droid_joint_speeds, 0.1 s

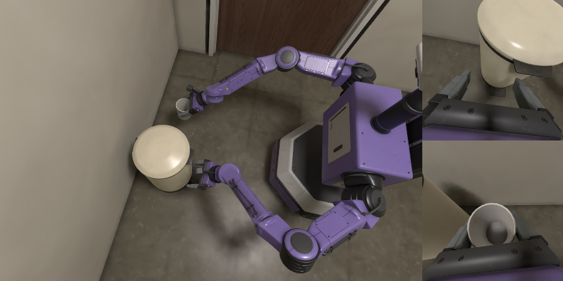R joints 90 14 58 53 57 28 51, 785 -115 290, 75 15 -64, 19 -98 0, 78. L joints 108 45 51 102 33 50 70, 644 217 322, 70 -1 -71, -2 -100 0, 94. Torso joints 156. Camera 553 448 1311, 5 -38 -92, -98 -20 3

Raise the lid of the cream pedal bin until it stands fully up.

[0.44, 0.18, 0.02, 0.46, 0.03, 0.25, -0.07, 0.19, 0.18, 0.01, 0.02, 0.01, 0.27, 0.05, -0.23, 0.00, 0.000]
